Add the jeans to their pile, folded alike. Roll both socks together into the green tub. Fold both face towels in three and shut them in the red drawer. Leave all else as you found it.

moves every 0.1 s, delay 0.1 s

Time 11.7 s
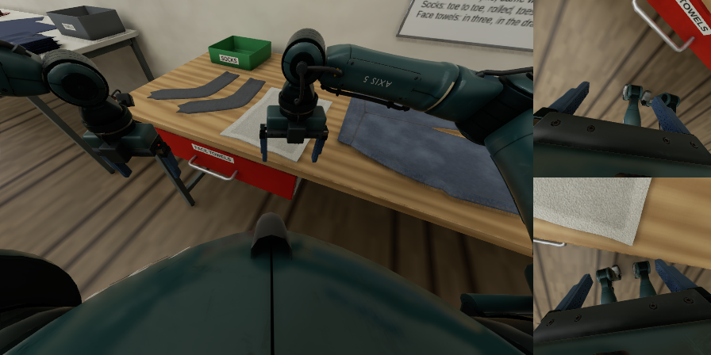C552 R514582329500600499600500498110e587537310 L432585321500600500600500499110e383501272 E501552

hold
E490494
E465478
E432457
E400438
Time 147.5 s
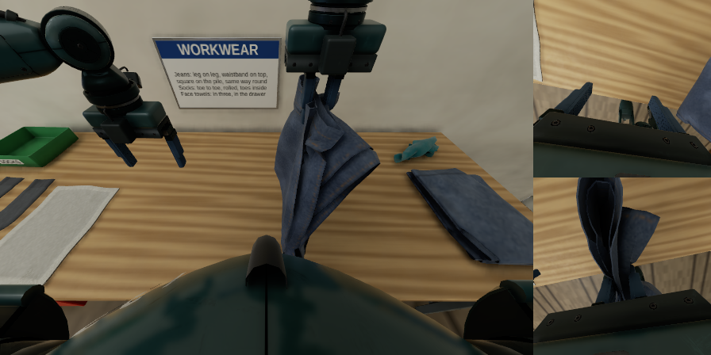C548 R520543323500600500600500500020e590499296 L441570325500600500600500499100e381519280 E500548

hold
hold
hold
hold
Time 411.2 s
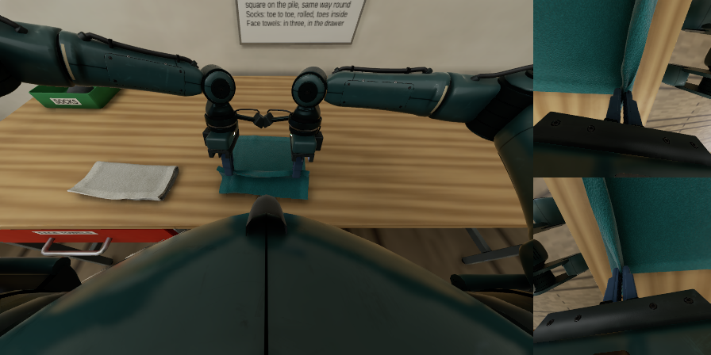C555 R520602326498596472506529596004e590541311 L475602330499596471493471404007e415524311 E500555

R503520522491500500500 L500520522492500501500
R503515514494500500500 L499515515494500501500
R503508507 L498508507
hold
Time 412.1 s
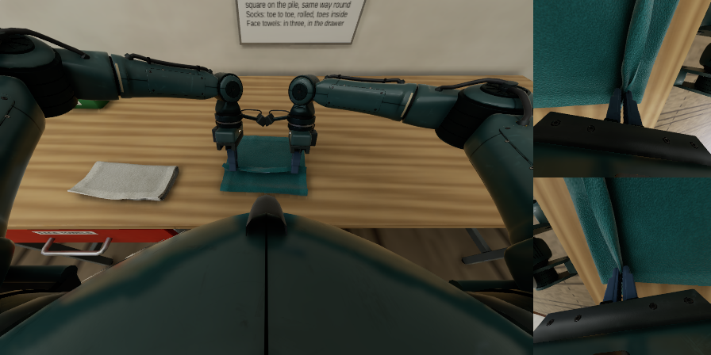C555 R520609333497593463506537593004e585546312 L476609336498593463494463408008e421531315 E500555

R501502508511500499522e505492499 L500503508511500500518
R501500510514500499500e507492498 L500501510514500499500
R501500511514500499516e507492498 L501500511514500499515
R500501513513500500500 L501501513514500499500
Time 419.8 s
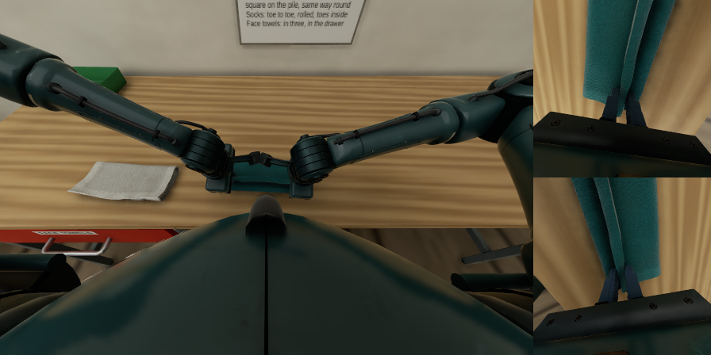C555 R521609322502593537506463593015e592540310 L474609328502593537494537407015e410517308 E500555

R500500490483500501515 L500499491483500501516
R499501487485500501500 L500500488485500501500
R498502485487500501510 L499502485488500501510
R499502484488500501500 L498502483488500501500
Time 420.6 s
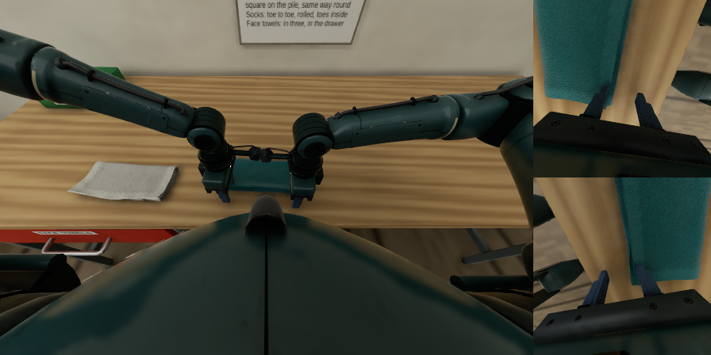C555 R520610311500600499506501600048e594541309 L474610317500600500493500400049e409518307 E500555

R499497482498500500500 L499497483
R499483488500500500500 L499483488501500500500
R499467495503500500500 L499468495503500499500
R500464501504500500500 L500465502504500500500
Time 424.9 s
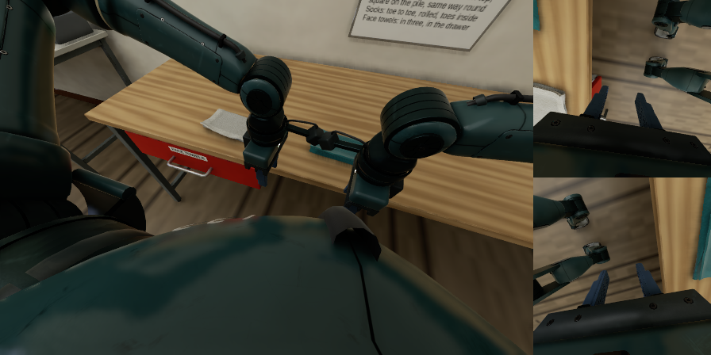C555 R543590296502600505540495592048e614530271 L502590318502600505460505409049e433506329 E520555

L468509515505499499497
L461511519506498499500
L462511519507499499500
L463511518507499499500e452527486
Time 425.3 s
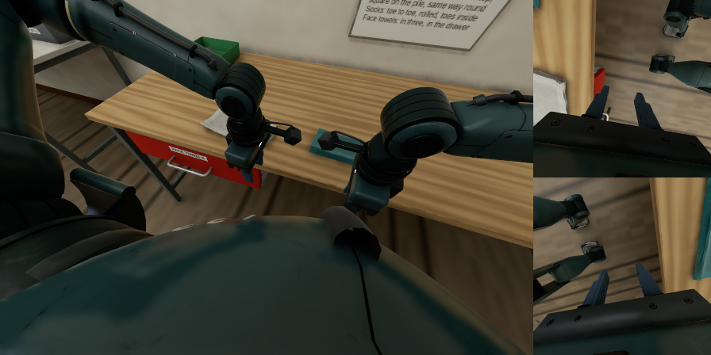C555 R543590296502600505540495592048e614530271 L491593323503599511461511409046e421509326 E520555

L462511518507499499497e449536482
L462512519507499499500e451539477
L462511519507499499500e456533471
L462511519507498499500e458530466
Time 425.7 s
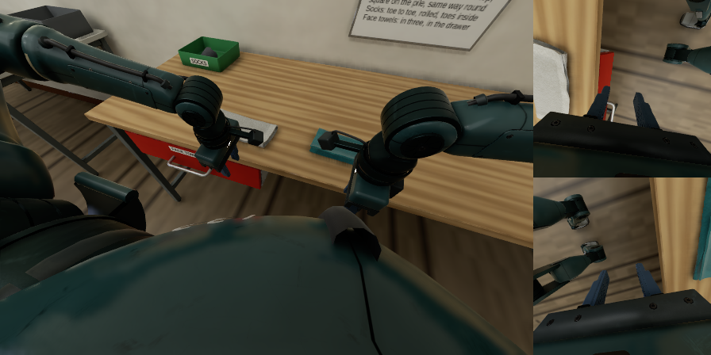C555 R543590296502600505540495592048e614530271 L473599332505597522463522410043e395526315 E520555

L462512518507498499500e463526463
L463516516510498499500e467525461
L464522515512498498497e472523459
L464524514514498497500
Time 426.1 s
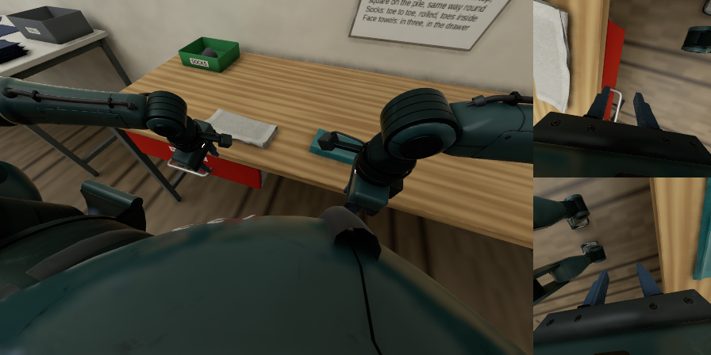C555 R543590296502600505540495592048e614530271 L458604338506594532465532412043e384534303 E520555

L465524514514497497500
L465524513514497497500e485507464
L464524514514497498500e489501470
L463523514514497498500e493497479
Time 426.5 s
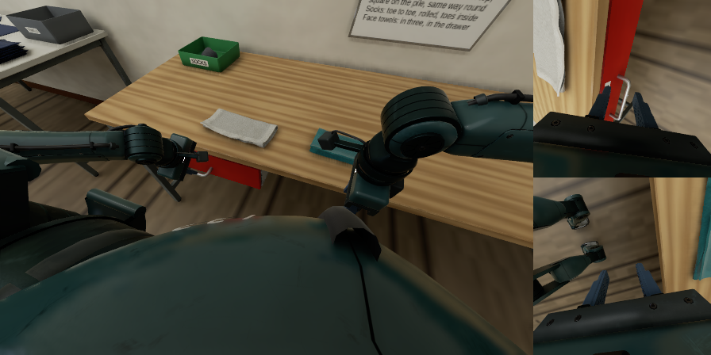C555 R543590296502600505540495592048e614530271 L443614344509586551470551419040e375541285 E520555

L465524514514498497500e496495487
L471528511513498498500e500497501
L477533509512498498500e505502517
L482535508511498498500
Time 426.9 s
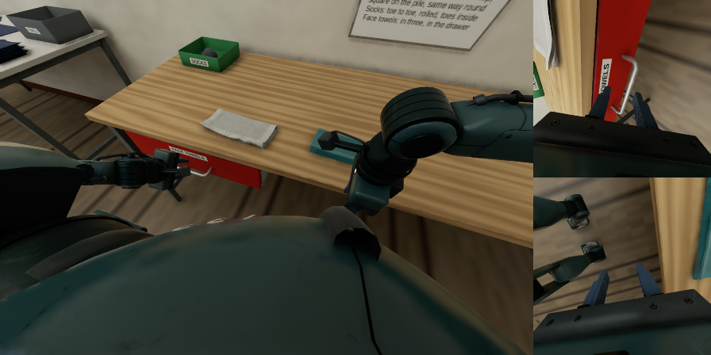C555 R543590296502600505540495592048e614530271 L428625349509574567475567430040e374539280 E520555

L484533507510498498500
L492519505507499498500
L498506502
hold
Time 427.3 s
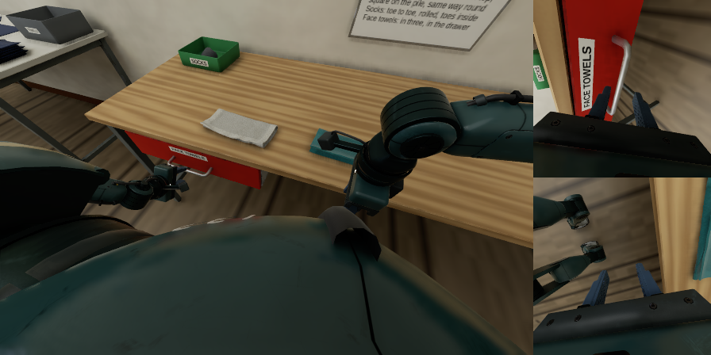C555 R543590296502600505540495592048e614530271 L422638352510564577478576439040e377542290 E520555

hold
hold
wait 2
L501499501
hold
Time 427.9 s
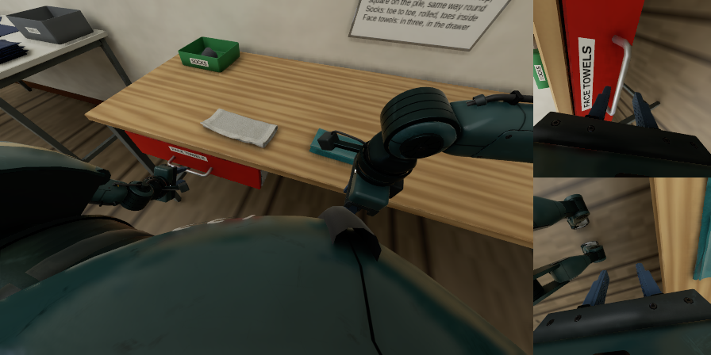C555 R543590296502600505540495592048e614530271 L421638352509564577478576439040e377542290 E520555

hold
hold
L499508514500500500497
L499516526e511512518
L500518527e511514519
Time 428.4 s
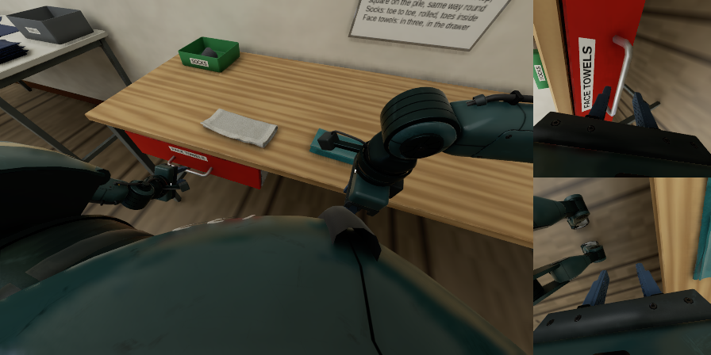C555 R543590296502600505540495592048e614530272 L421639355509563577478577439037e378543292 E520555

L501516518
L501507511
L500503503
L500501500500500500497
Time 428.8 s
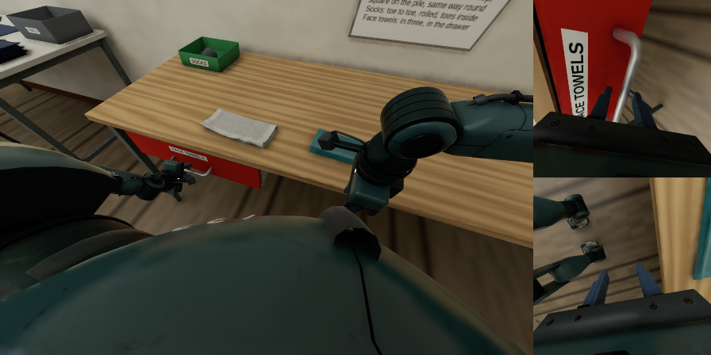C555 R543590296502600505540495592048e614529271 L422645363509563577478576439037e382548298 E520555

L500500500500500500464
hold
hold
hold
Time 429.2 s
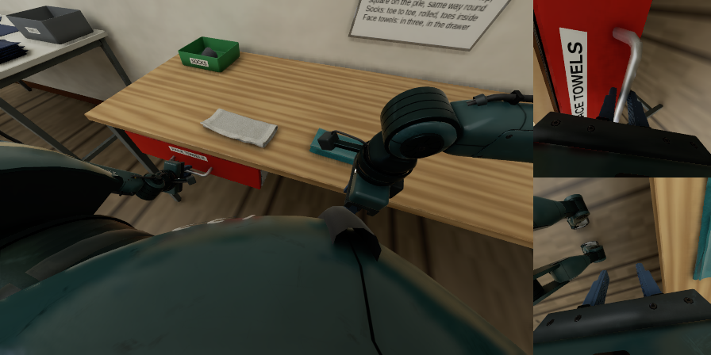C555 R543590296502600505540495592048e614530271 L422645363509563577478576439016e382548298 E520555

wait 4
L499499497
L497499493
L495499487
L494499481
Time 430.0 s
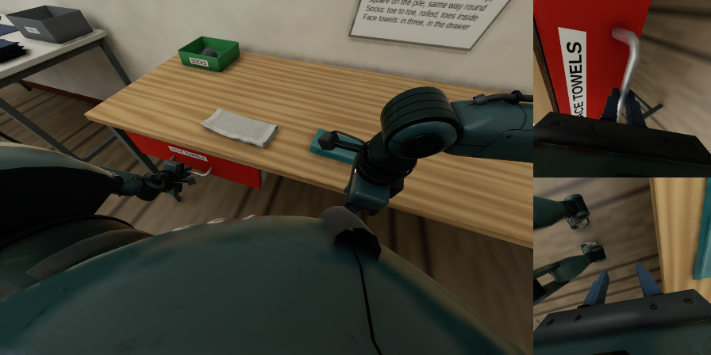C555 R543590296502600505540495592048e614529271 L422645363510563577478577440014e382548298 E520555

L493499478
L493499480
L496499487
hold
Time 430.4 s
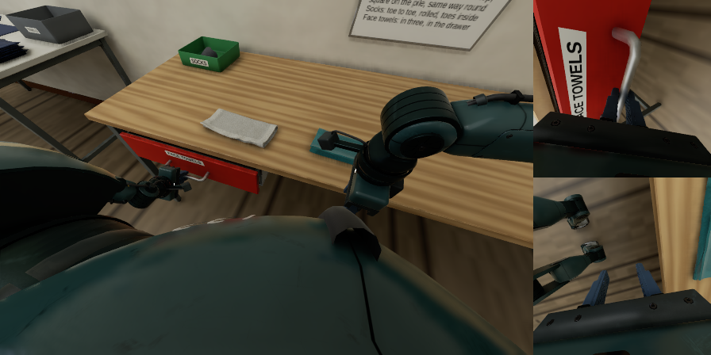C555 R543590296502600505540495592048e614529271 L419645357510563577478577440014e380547295 E520555

hold
hold
L494499482
L488499468
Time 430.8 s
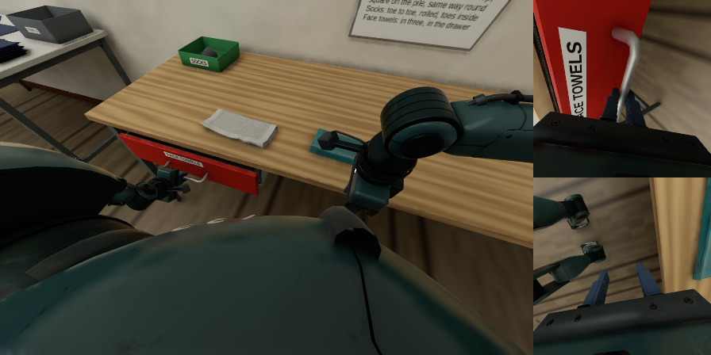C555 R543590296502600505540495592048e614529271 L419645354510563577478577440014e380546294 E520555

L486499459
L486499460
L486499461
L486499461
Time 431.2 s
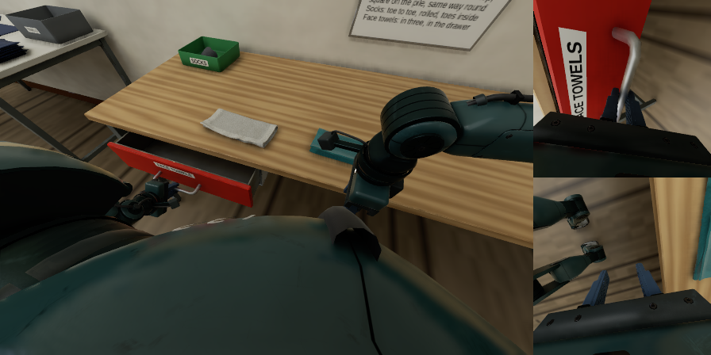C555 R543590296502600505540495592048e614529271 L413645339510563577478577440014e377543288 E520555

L486499460
L486499461
L488499467
L490499473
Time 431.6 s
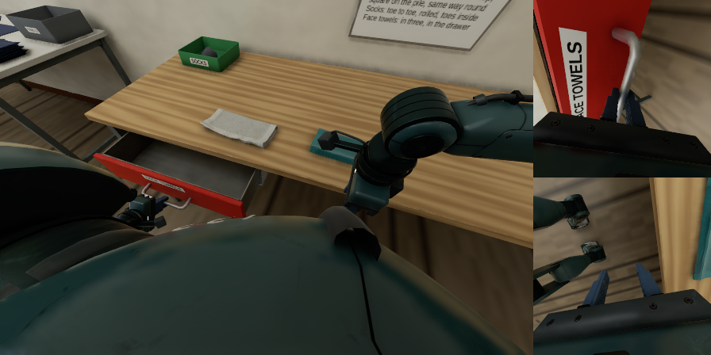C555 R543590296502600505540495592048e614529271 L409645327510563577478577440014e376541285 E520555

L492499476
L492499477
L492499476
L492499476
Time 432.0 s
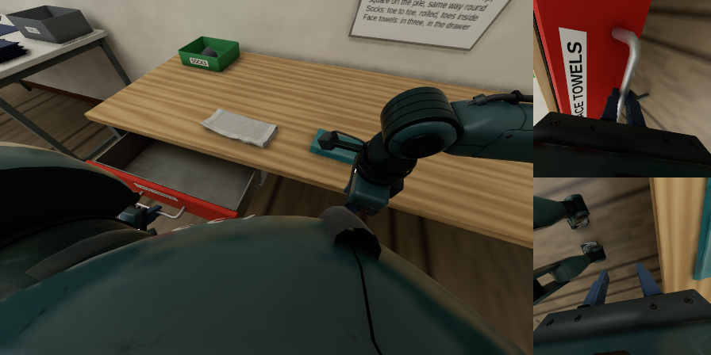C555 R543590296502600505540495592048e614529271 L405645318510563577478577440014e375540284 E520555

L492499476
L492499477
L494499484
L497499491
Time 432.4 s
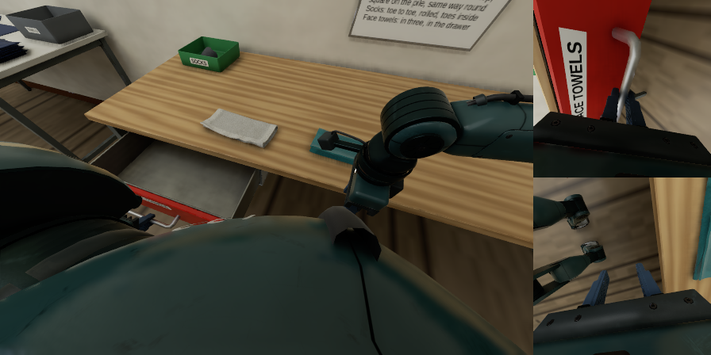C555 R543590296502600505540495592048e614529271 L403645311510563577478577440014e375541284 E520555

hold
hold
L499499497
L500499499499499500526
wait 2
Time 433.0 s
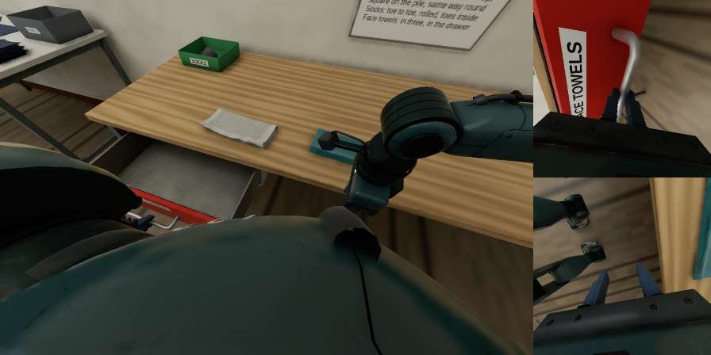C555 R543590296502600505540495592048e614530271 L403645311510563577478577440018e375541284 E520555

hold
hold
hold
L500499498
L499493491
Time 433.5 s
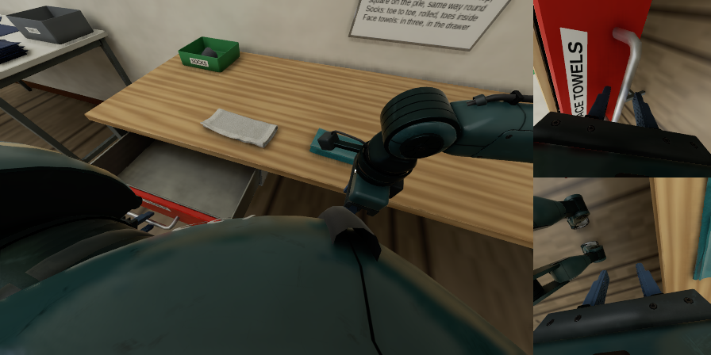C555 R543590296502600505540495592048e614530271 L403645311510564577478576439040e375540284 E520555

L497487482
Re500500499 L496484478e499489496
L497485480
L498490487500500500500
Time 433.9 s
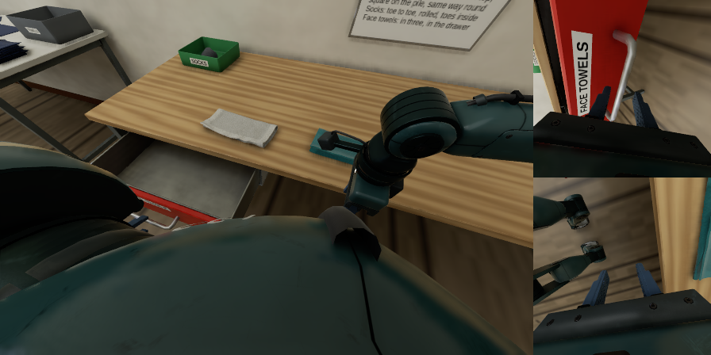C555 R543589296502600505540495592048e614529271 L402640305509563577478576439040e374537282 E520555

L500496496
hold
hold
hold
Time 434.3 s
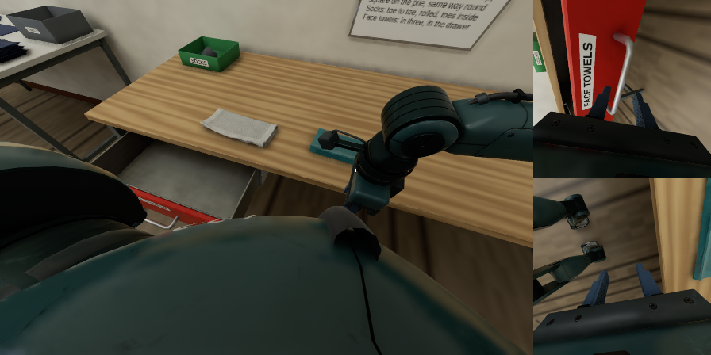C555 R543589296502600505540495592048e614529271 L401638301509563577478576439040e374535282 E520555

hold
hold
L499501499
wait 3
R500498500e500498500 L501498500e500498500
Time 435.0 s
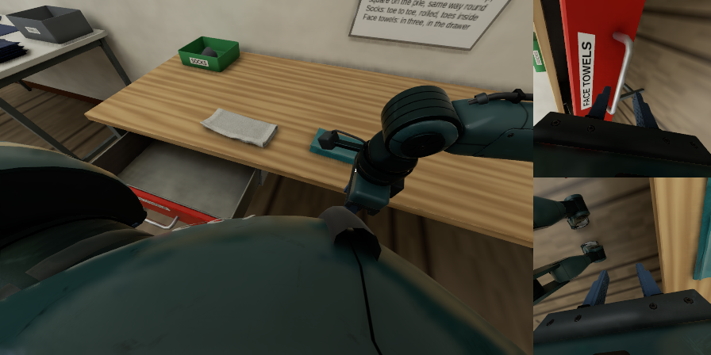C555 R543589296502600505540495592048e614529271 L401638301509563577478576439040e374535282 E520555

R500493500e500493500 L500493500e500493500
R500485500e500486500 L500485500e500485500
R500478500e500480500 L500478500e500478499
R500475500e500477500 L500475500e500474498
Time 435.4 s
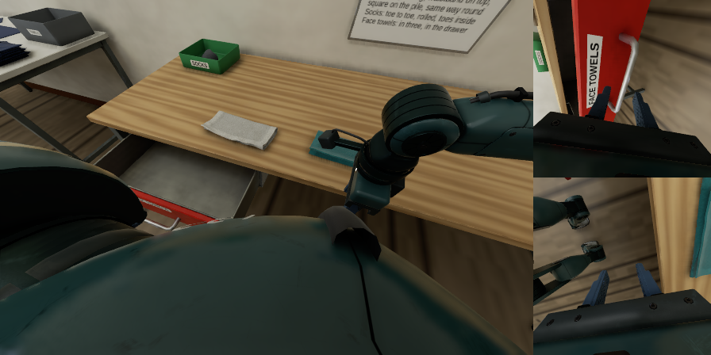C555 R543589296502600505540495592048e614530271 L401637301509563577478576439040e374536282 E520555

R500476500e500478500 L500476500e500476498
R500479500e500479500 L500479500e500479500
R500479500e500479500 L500479500e500479500
R500480500e500479500 L500480500e500480500
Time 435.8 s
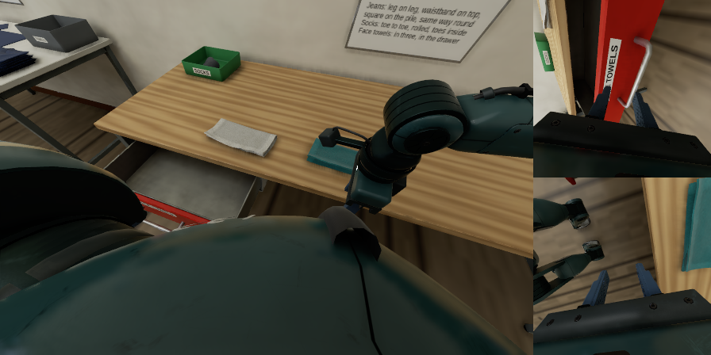C555 R543588296502600505540495592048e614530271 L401637301509564577478576439040e374535281 E520555

R500480500e500480500 L500480500e500480500
R500481500e500481500 L500481500e500482501
R500480500e500480500 L500480500e500480500
R500482500e500481500 L500482500e500483501
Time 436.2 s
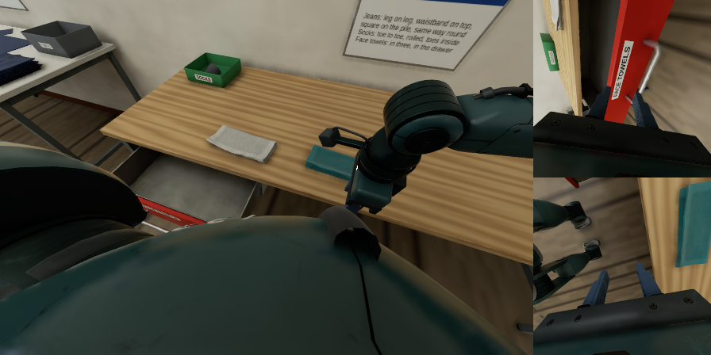C555 R543588296502600505540495592048e614530271 L401636301509564577478576439040e374535281 E520555

R500488500e500485501 L500488500e501489503
hold
hold
hold
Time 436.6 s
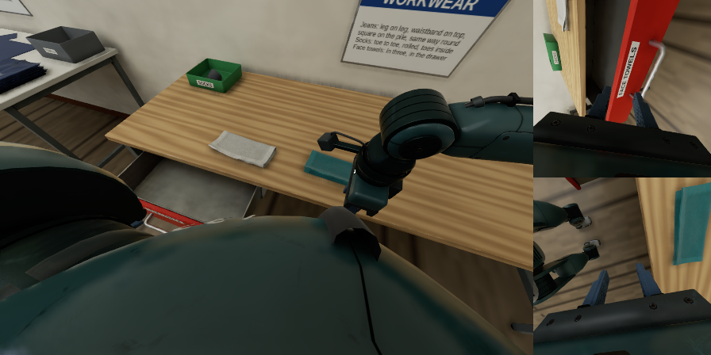C555 R543590296502600505540495592048e614530271 L401639301509563577478576439040e374536282 E520555

hold
hold
R507504506501505501500 L508498516499500500500
R513508511501511502500 L516496532498500500500
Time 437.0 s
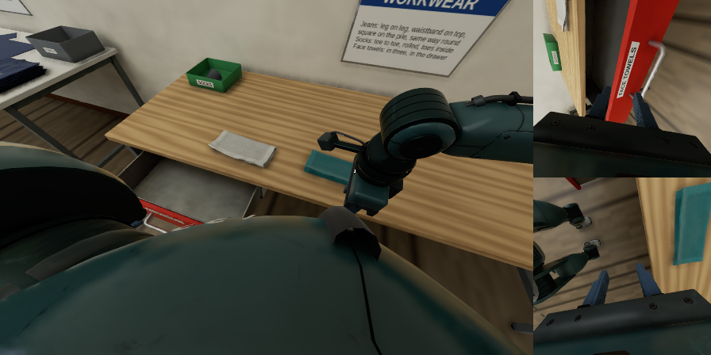C555 R543590297502600505540495591048e614530271 L401639301509564576478576439040e374536282 E520555

R516510513501513502500 L519495538497500500500
R516510514501513502500 L519495538497500500500
R515510514501512502500 L518495538497500500500
R515510514502512502500 L518495538497500500500
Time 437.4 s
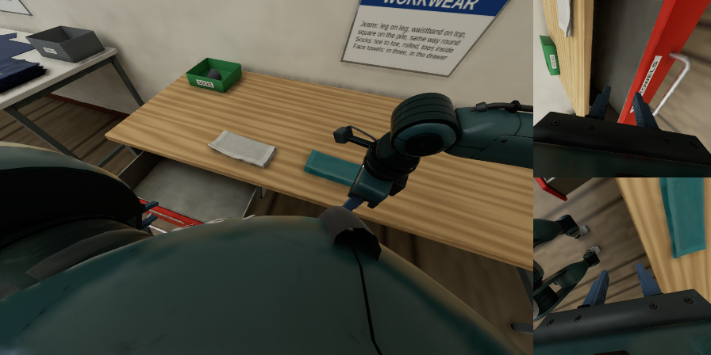C555 R550594302500600506557495582048e618533267 L409637318509567574478574436040e374532280 E520555

R516510513502513502500 L519495538497500500500
R515510514501513502500 L520495538497500500500
R515510514501513502500 L519495537497500500500
R515510514502512501500 L519495536497499500500
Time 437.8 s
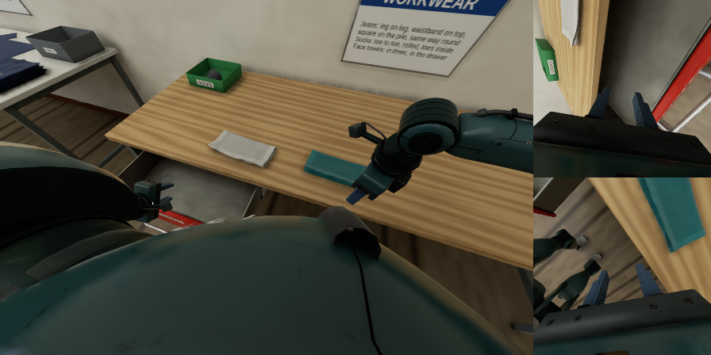C555 R556599308498600508572496570048e620536264 L418635334509570571479571433040e374533281 E520555

R516510514502512502500 L527494530494497498500
R516510513501513502500 L535492522491494496500
R516510514501513502500e503502496 L540491518489493495500
R515510514502513502500 L540491517488492495500
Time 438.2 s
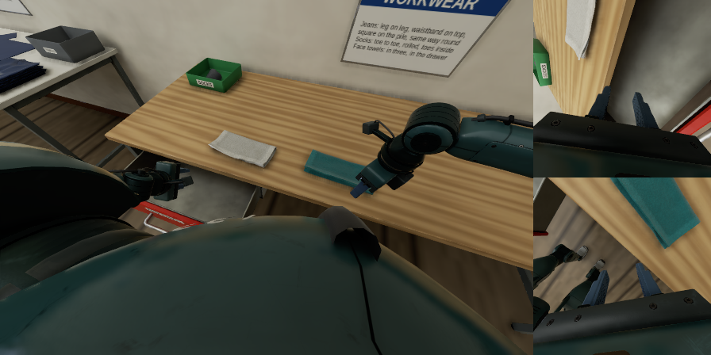C555 R564604315497599511585497553048e622539261 L432631347508577563487563424040e376540288 E520555

R516509514502513502500 L540491517488492495500
R516509514501513502500 L540491516488493495500
R516510514501513502500 L540492516488493495500
R516511514502513502500 L541491517488492495500
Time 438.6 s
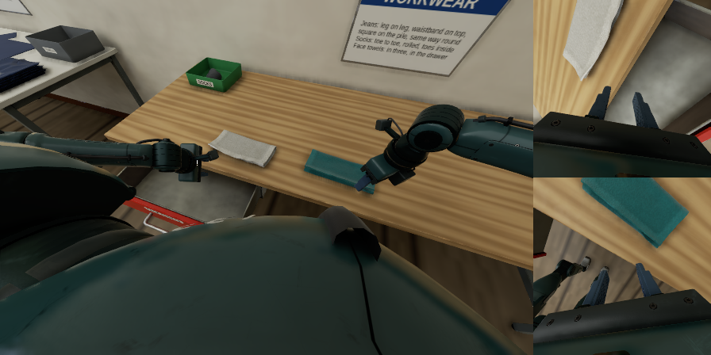C555 R570607321497599513593498537048e623540259 L448627354508586551499551414040e381547296 E520555

R516510514502513502500 L540491518488492495500
R515510514502513502500 L541491518488492495500
R516510514501513502500 L541491517488492495500
R516510514501512502500 L541491516489492495500
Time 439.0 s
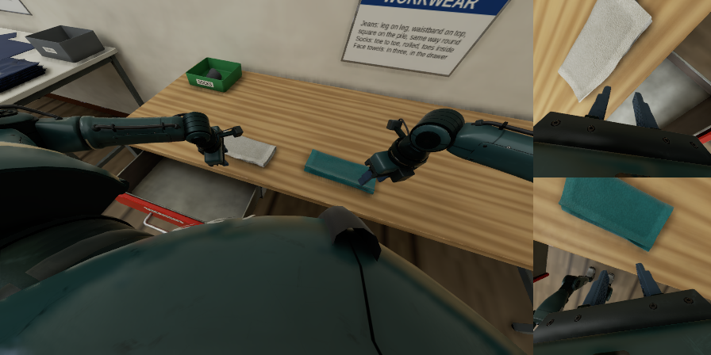C555 R576611327497599516598500519048e623543259 L465623361509593536513535407040e392555310 E520555

R514509512501511502500 L540495512492490495500
R511507511502510501500 L541500506495487495503
R510507510502509501500 L542502503496485495500
R511507509501508501500 L542502503495485496504
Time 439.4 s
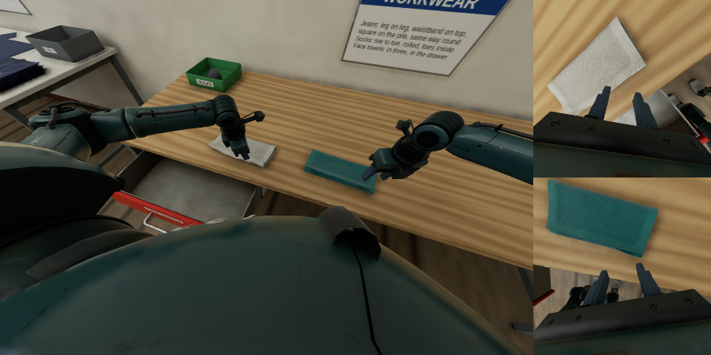C555 R582615332497598518600503503048e623545259 L483622366511596527530523407043e407560321 E520555

R511507509501508501500 L541502504495485496500
R510506510501509501500e498500503 L542502503496485495500
R510506510501509502500 L542502503496485495500
R511506509501509502500 L542503503496485495500
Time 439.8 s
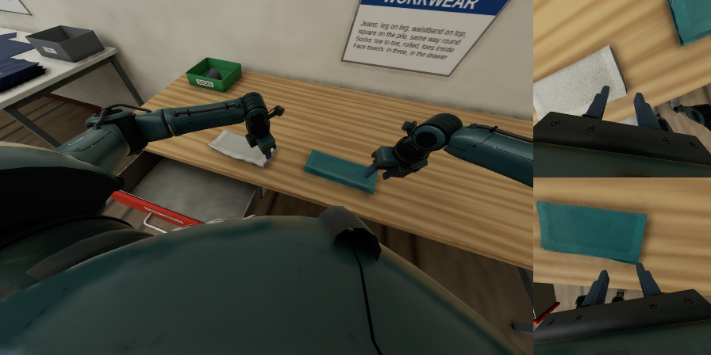C555 R586618336498598520599504490048e622547260 L501623367512597523552514415044e423566327 E520555

R511508509501509501500 L542503504495485495500
R511507509501508501500 L543502504495485495503
R511506510501508501500 L542502503496485495500
R511506510501509501500 L542502503496486496500
